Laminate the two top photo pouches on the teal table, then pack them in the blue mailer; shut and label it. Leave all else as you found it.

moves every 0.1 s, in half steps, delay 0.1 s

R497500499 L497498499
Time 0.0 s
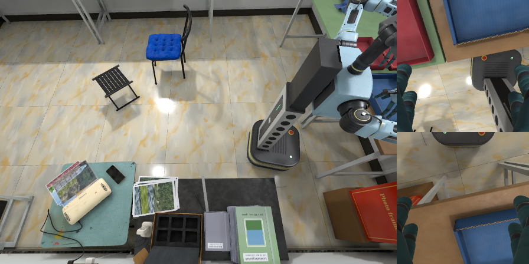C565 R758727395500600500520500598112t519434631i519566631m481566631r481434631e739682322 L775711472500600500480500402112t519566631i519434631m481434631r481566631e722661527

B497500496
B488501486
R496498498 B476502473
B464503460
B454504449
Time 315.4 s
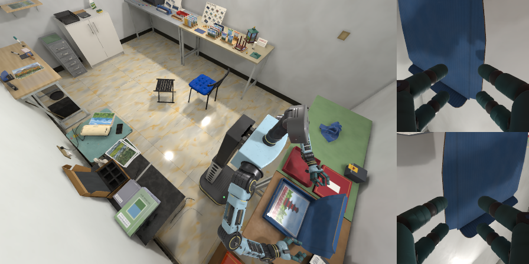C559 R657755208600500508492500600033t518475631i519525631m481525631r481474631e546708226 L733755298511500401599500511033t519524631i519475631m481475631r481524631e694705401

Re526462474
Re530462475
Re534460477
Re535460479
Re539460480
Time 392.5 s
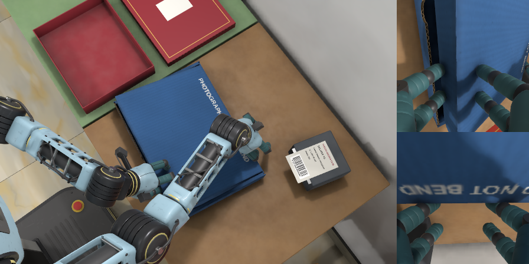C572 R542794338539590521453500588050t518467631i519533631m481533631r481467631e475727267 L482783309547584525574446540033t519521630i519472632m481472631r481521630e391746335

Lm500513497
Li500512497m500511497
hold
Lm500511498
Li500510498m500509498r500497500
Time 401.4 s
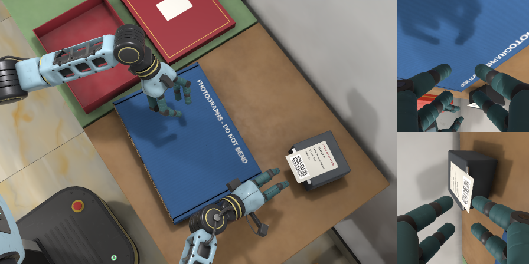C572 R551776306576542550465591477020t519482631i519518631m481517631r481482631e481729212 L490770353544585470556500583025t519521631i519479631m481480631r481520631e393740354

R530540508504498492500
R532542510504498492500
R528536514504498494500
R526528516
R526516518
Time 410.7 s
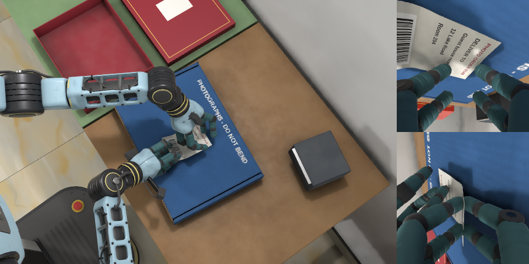C572 R487789327562559551455581462000t519495630i519505630m481505630r481495630e463747223 L507787336544585470556500583025t519521631i519479631m481480631r481520631e407733344

L490504496
L490504496
hold
L494502498
Li500499500
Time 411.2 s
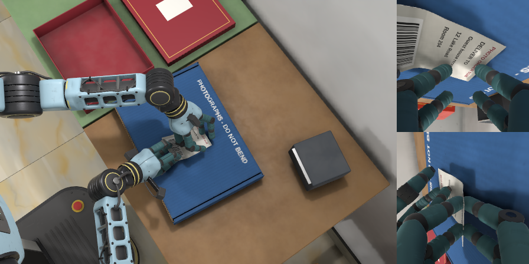C572 R486789327562559552455581463000t519495630i519505630m481505630r481495630e463747223 L506788336544585470556500583024t519521631i519481631m481480631r481520631e405734343

hold
L496502500i500498500
hold
Li500497501
L496502500
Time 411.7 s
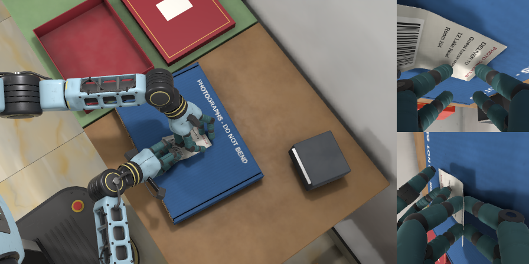C572 R486789327562559552455581463000t519495630i519505630m481505630r481495630e463747223 L506788335544585470556500583024t519521631i519481630m481480631r481520631e405734343

L496506500
Li500496501
L496508500
hold
hold
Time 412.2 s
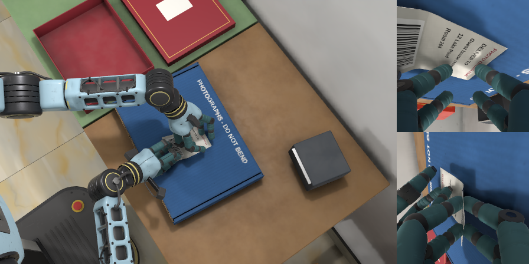C572 R486789327562559552455581463000t519495630i519505630m481505630r481495630e463747223 L506788335544585470556500583024t518521631i519481630m481480631r481520631e405734343

L496508500i500496502
Li500495502
hold
hold
R498498498t500510495i500482489m500484491r500518490
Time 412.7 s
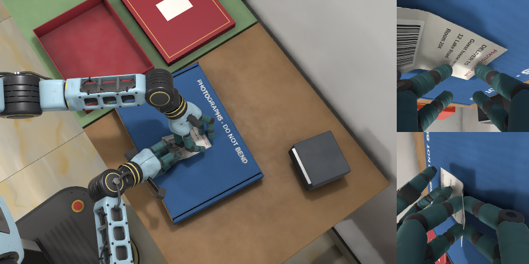C572 R486789327562559552455581463000t519495630i519505630m481505630r481495630e463747223 L506788335544585470556500583024t518521631i519480631m481480631r481520631e405734343

R498496498t501500500i500499500m500499500r500499500 Li500495502
R498492498t500498500i500502500m500502500r500498500 L496508500i500495502
R496490498t500496500i500504500m500504500r500496500
R496490498t499491500i500508499m500508500r500493500 Li500495502
R496490498i500508499m500509500r500492500
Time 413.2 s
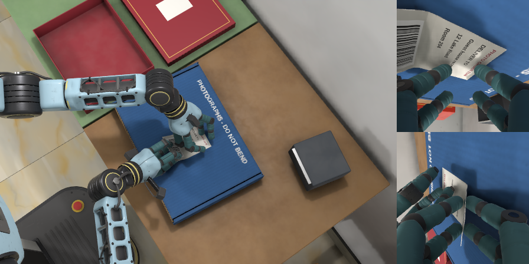C572 R486788327562559552455581462006t519490630i519513632m481510630r481490631e463746223 L506788336544585470556500583024t518520631i519480631m481480631r481520631e405734343

R494492496t500494501i500506499m500506501 Li500495502
R490494494 Li500495502
R482496488498500502500
R476496486i500498498
R472496484498500502500 Li500498501
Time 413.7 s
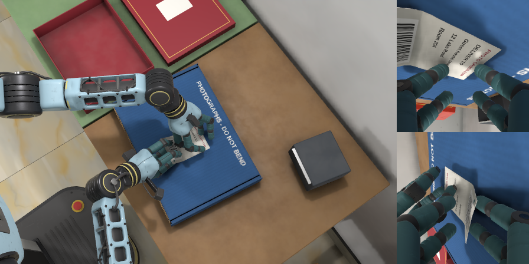C572 R485787325562559551454580462020t519484631i519520632m481516631r481484631e463746222 L505788335543585470556501583030t518521631i519474632m481480631r481520631e405734343

R468496484498500502500i500496498 Li500502500
R468498482i500495498 Li500505500
R468496482498500504500i500494498 Li500508500
R472496484 Li500512499
R484498490498502502500i500498500 Li500513498
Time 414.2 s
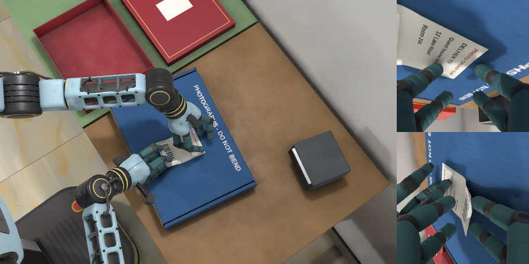C572 R479786322561561551453579461015t519484631i519516630m481516631r481484631e461747219 L505788335543585469556501583034t519521631i519471633m481480631r481520631e406734343

Ri500500501 Li500514498
L502508504i500515498
Li500513498
L500508502i500511498
Li500509498
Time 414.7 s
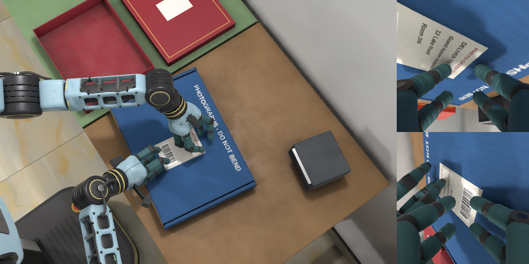C572 R478786321561561550453579461015t519484631i519516631m481516631r481484631e461747219 L505789335544585470556501583022t518520631i519482631m481480631r481520631e406734343

R498500500 Li500506498
L498508502i500503499
L498508500i500500499
R498502500 L498508500t501503501i500498500
Li500496501
Lt501504502i500494502
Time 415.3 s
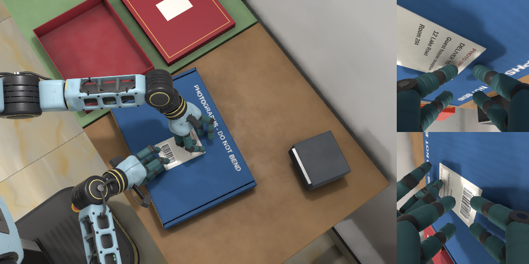C572 R478786321561561550453579461015t519484631i519516631m481516631r481484631e461747219 L505789336544585470556500583016t518519630i519486629m481480631r481520631e406734343

Li500493502
L498510500t501505502i500493502
L498510500i500493502
Li500493502
R502496496 L498506500t501506501i500492502
R502492490 L498500500500504500500i500491502
R504482478500502500500 L494492498t501507502
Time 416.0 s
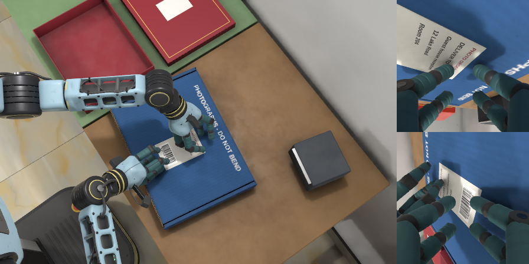C572 R478786321561562550453579461015t519484631i519516631m481516631r481484631e461747219 L505789335544585470557500582023t519520631i519481631m481480631r481520631e406734343

R508472462500504500500 L486482494498506500500i500492502
R516464446500506500500 L474476488498506500500t500503501i500496501
R528462434 L460476480t499498499i500503499
R544464424500504498500 L448484472t499496499i500505499
R562466416 L440490468
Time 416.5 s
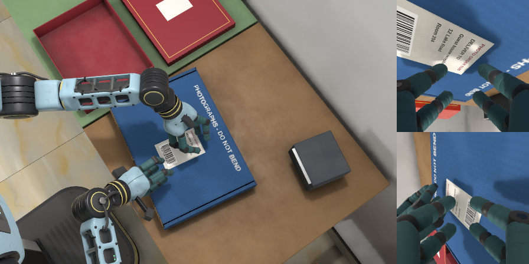C572 R483780310562562549451579462015t519484631i519516631m481516631r481484631e465741208 L500785333543585469559500581030t519523632i519477632m481480631r481520631e400739344

R574468412 L440494468
R580468410502502498500 L442500470
R582468408 L450508474
R582470408502500496500 L462516482
R582470408 L474522488
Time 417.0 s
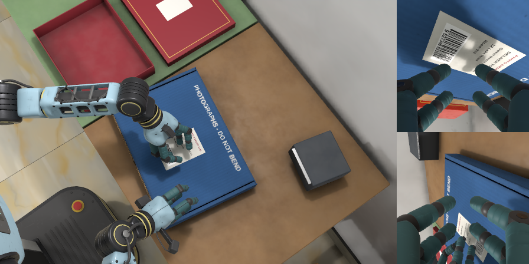C572 R499773291563560549452580464015t519484631i519516631m481516631r481484631e473720191 L490785327543585469559500581026t518521632i519479631m481480631r481520631e389746343

R582470408 L486520494
R580470410 L492516498
R578470412500502498500
R568472424
R552478440 L496500500
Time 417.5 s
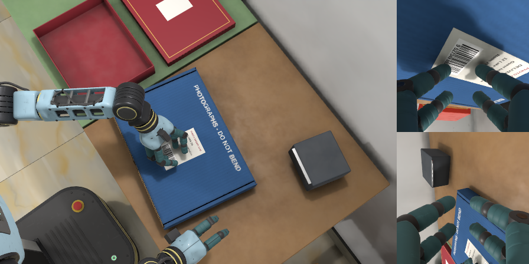C572 R516768272564559549453581464015t519484631i519516631m481516631r481484631e477691183 L488788326543585468559500580026t518521632i519479631m481480631r481520631e388747343

R532486462500500498500 Lt500499499
R516492480
hold
hold
hold
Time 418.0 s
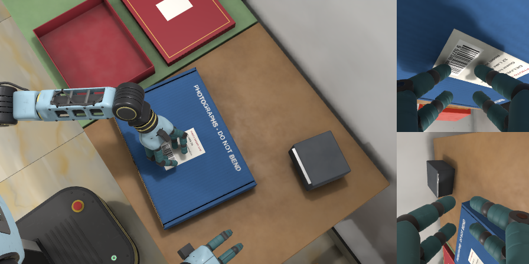C572 R521766268564559549454581464015t519484631i519516631m481516631r481484631e477684183 L488789326543585468559500580025t518520631i519479631m481480631r481520631e388747343

hold
L498500500
L498504500
L498506500
L498508500t500500501
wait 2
Li500501500
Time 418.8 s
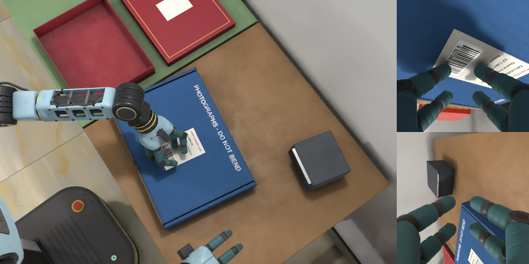C572 R521766267564559549454581464015t519484631i519516631m481516631r481484631e477684183 L488789326543585469559500581025t518520631i519479631m481480631r481520631e388747343

Lt501501501
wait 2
L498496500t501502500
L496488500
L496472502t501502500
L494454506t500501500
L488442522500502500500t499500500
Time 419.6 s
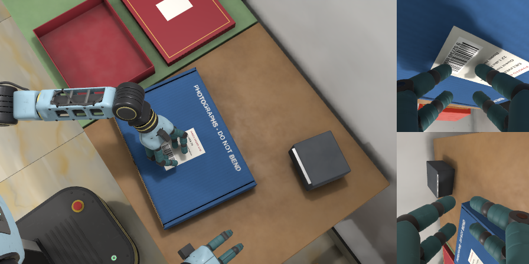C572 R521766268564559549454581464015t519484631i519516631m481516631r481484631e477684183 L488787326543585468559500580025t519521631i519480631m481480631r481520631e388747344

L480434540t499499500
L470430564
L464428584
L458428598e484488548
L456428604e486486548
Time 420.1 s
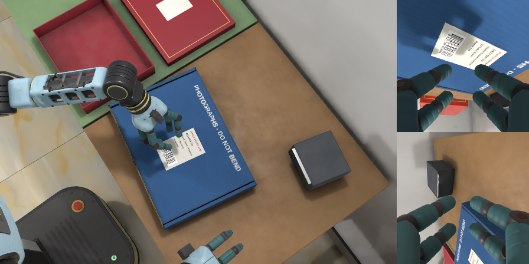C572 R521766268564559549454581464015t519484631i519516631m481516631r481484631e477684183 L483773337543585468560500580024t518521631i519480631m481480631r481520631e385745352

L454428604
L454428604
L454430602
L458434596
L466446578
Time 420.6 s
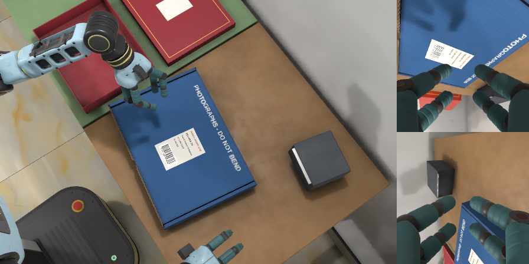C572 R521766268564559549454581464015t519484631i519516631m481516631r481484631e477684183 L474758359543585468560500580024t518521631i519480631m481480631r481520631e382741362

L474460556
L484476532
hold
hold
hold
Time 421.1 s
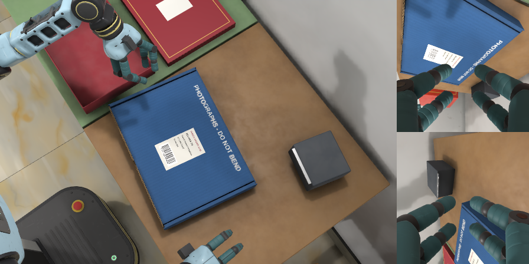C572 R521766268564559549454581464015t519484631i519516631m481516631r481484631e477684183 L471752368542585468560500580024t518521631i519480631m481480631r481520631e381739366

hold
hold
hold
hold
hold
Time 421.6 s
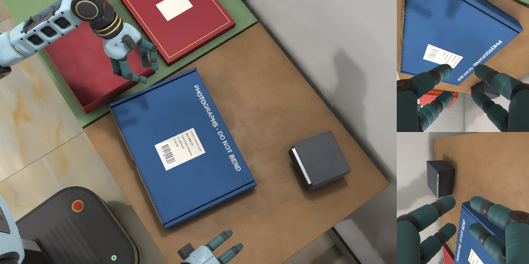C572 R521766268564559549454581464015t519484631i519516631m481516631r481484631e477684183 L471752368542585468560500580024t518521631i519480631m481480631r481520631e381739366

hold
hold
hold
hold
hold
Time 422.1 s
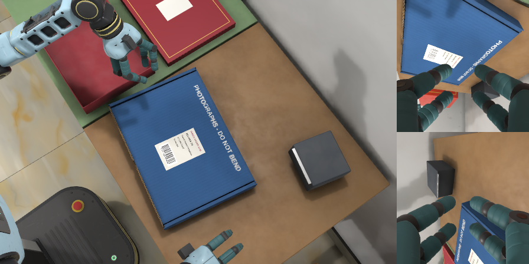C572 R521766268564559549454581464015t519484631i519516631m481516631r481484631e477684183 L471752368542585468560500580024t518521631i519480631m481480631r481520631e381739366

done
